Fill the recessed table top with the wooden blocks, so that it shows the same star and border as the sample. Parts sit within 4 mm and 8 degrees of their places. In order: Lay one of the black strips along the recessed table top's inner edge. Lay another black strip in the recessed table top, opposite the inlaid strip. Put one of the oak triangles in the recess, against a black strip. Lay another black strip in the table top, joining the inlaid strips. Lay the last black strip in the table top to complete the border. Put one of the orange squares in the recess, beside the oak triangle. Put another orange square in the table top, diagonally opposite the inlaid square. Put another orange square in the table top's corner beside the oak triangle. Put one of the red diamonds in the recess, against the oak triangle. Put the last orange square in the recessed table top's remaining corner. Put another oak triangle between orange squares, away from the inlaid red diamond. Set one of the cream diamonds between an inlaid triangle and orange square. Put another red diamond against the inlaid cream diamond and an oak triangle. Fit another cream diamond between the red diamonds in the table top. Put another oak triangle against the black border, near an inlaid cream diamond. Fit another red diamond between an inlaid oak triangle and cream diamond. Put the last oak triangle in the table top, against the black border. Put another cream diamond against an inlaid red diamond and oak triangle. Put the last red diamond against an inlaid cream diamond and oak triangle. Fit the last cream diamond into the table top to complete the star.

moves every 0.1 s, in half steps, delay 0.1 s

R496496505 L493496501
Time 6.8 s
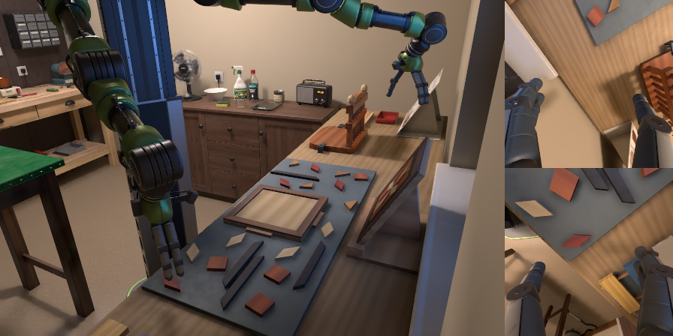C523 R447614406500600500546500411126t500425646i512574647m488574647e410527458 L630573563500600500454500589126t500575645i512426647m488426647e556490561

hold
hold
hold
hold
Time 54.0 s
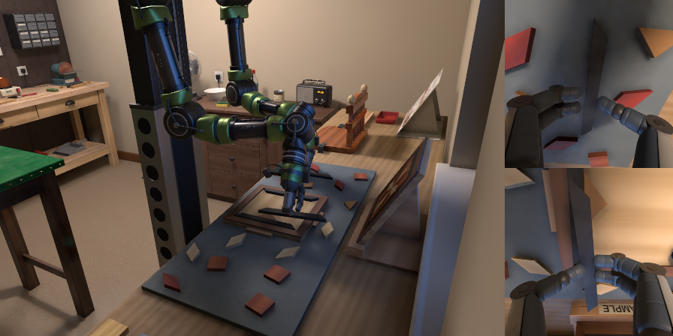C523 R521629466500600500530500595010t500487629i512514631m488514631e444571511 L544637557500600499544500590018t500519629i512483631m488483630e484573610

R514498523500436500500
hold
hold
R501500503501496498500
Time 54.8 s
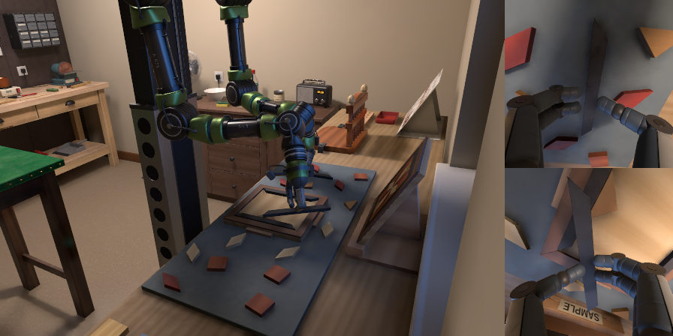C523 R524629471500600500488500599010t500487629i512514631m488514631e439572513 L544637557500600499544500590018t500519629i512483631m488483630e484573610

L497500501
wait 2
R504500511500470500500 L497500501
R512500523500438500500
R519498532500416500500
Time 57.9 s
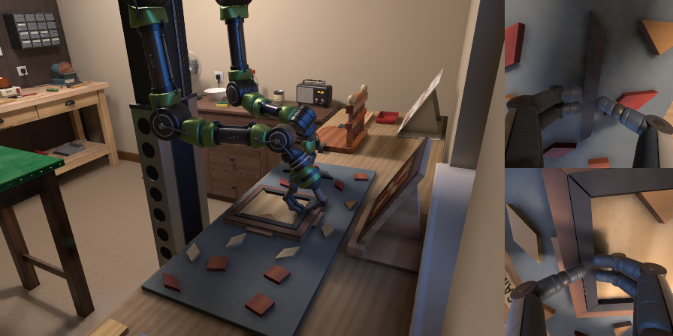C523 R531637481501600501411500546010t500487628i512514631m488514631e433573515 L544640557500600500546500589018t500519629i512483631m488483630e485573609

R501502503t500502499i500498499 Lt500496500i500504500m500504500
Rt500501500i500499500m500499500 Li500505500m500505500
R502502501t500499500i500501500m500501500 L500500500t500495500i500505500m500505500
Rt500498500i500502500m500502500 Lt500495500i500505500m500505500
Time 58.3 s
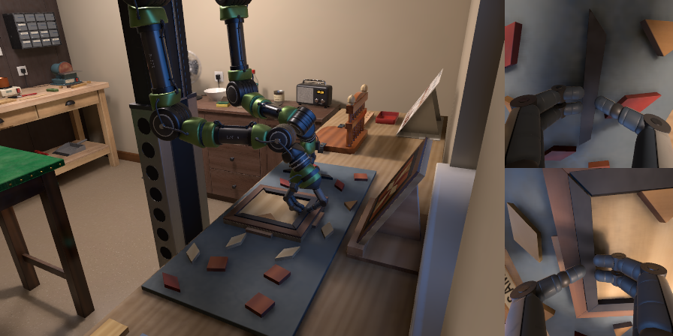C523 R532637481501600500411500546010t500487628i512514631m488514631e434572514 L544641557500600500546500589013t500516629i512486631m488486631e485573609

R500502500500502500500 Lt500499499i500501499m500501499
R499500502 Lt500498498i500502498m500502498
hold
Lt500497499i500504499m500504499
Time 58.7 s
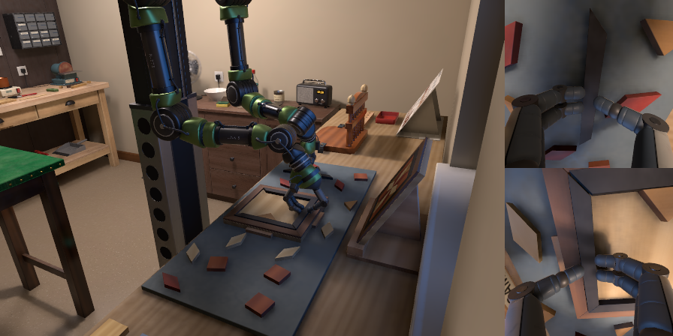C523 R532638481500600500411500546014t500485628i512516631m488516631e434572514 L544641557500600500546500589011t500514628i512487631m488487630e485573609

Lm500503499
hold
L499498502
R500496500 L499496502
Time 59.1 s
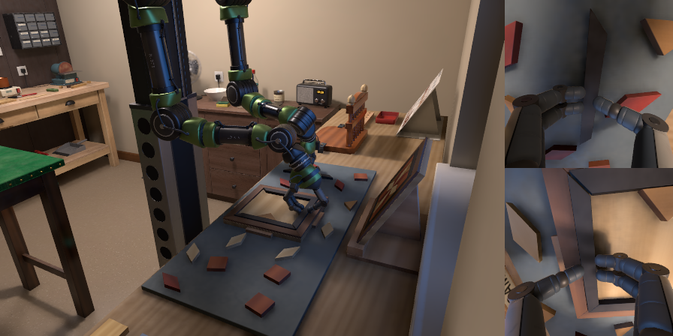C523 R532637481500600500411500547014t500485628i512516631m488516631e434572514 L544641557500600500546500589010t500514629i512487631m488487631e485573609

R500494500
R500488500 L499494502
R497482501t500499501 L497490501
R497474501t500498501 L497480501
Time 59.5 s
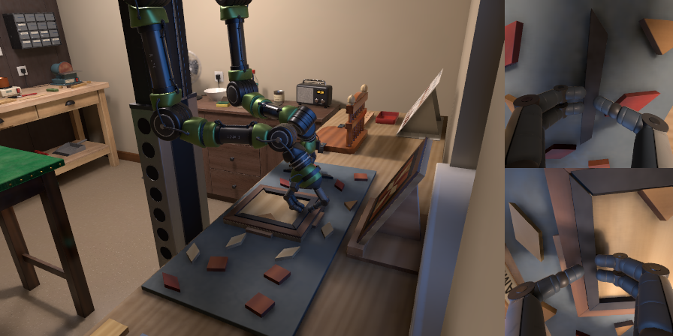C523 R532636481500600500411500547014t500485628i512516631m488516631e434573514 L545640557500600500546500589010t500514629i512488631m488487631e485573609

R496468498i500499500 L496468500500502500500
R492472488500506500500 L489454491500508500500
R486480472500518500500t500495501i500504500m500504500 L478446480500518500500t500496498
R475490441500536500500t500487500i500512499m500512499 L456452455500536500500
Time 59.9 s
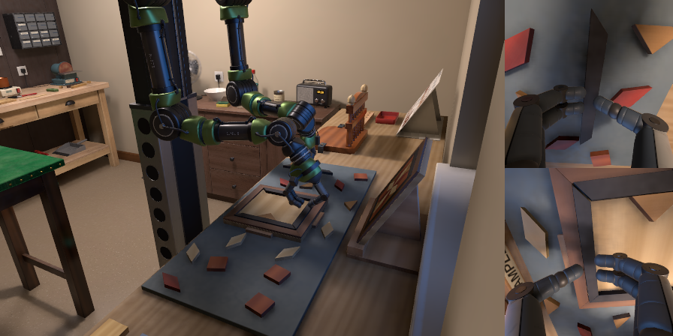C523 R532632480501600500412500548015t500484629i512516631m488516631e434573514 L544635556500600500548500588010t500514629i512488631m488488630e484573610

R464494413500554500500t500486500i500514499m500514499 L435466433500554500500
R455498387500568500500i500511500 L419480415500568500500
R450498374499576502500 L409490407499576502500
R448500369499580502500t500498500m500502500 L405496403499580502500
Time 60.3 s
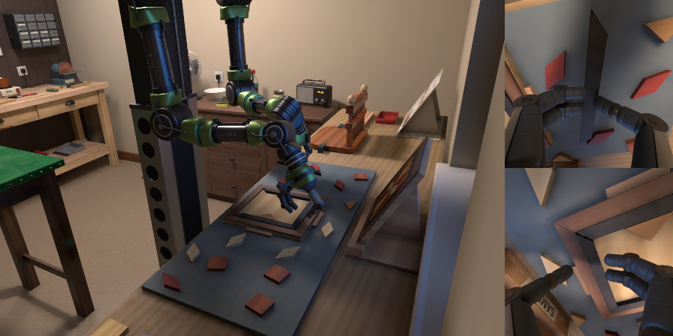C523 R526631465501600501431500572042t500470629i512529630m488529630e434572514 L533629545500600501572499569010t500514629i512488631m488487631e483573610

R446500368499582502500i500501500 L404498400497582501500
R447498366497582501500 L404500400497582501500
R444498367497582501500 L401498401497582501500
R444498367497582501500 L401498401499582502500
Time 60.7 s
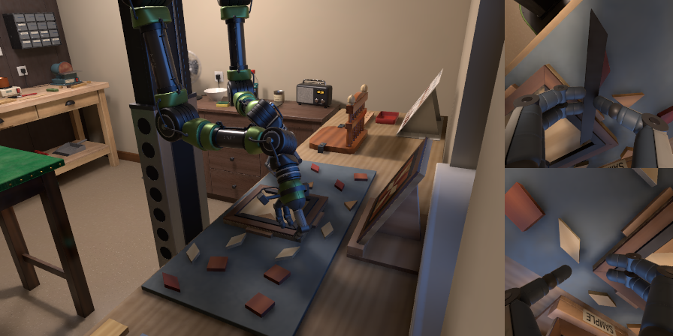C523 R517631443501600501471499596044t500469629i512530631m488530630e440572509 L518629528500600501596500529010t500514629i512488631m488487631e483573608

R444498367499582502500 L404498400497582501500
R447498366499582502500 L408502404497578501500
R447498366499582502500 L414504411497572501500
R448500373499578502500 L428510425499562502500
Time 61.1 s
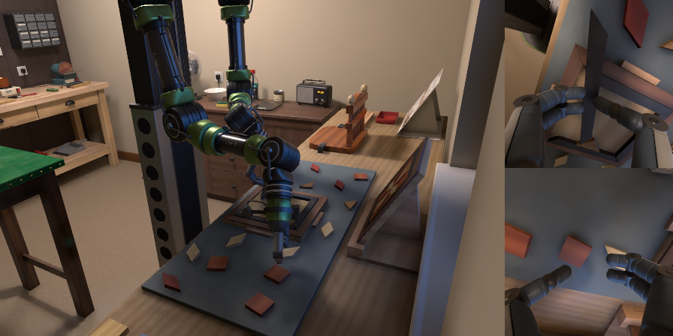C523 R508632421501600501518499598044t500469629i512530631m488530630e448569499 L502629512500600501599500483010t500514629i512488631m488487631e483572602

R452502384499572502500 L440514442499550502500
R459510402497562501500 L460516461497534501500
R468516423497548501500 L473518476497522501500
R476520449497534501500 L485514489497512501500
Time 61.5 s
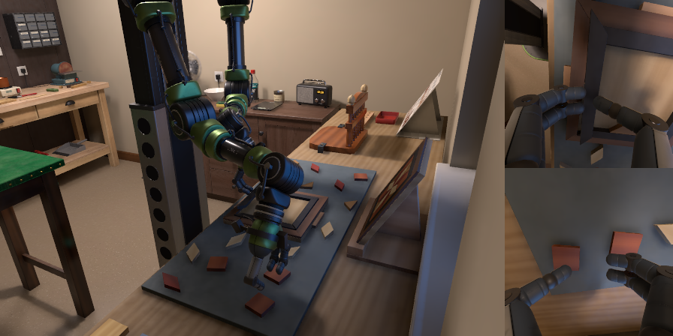C523 R501633401501600501555499583044t500469629i512530631m488530630e456563484 L493632502500600501590500457010t500514629i512488631m488487631e481571596

R483518469499522502500
R492514483 L497502501
R496508494 L499500502
R499502497498502499500
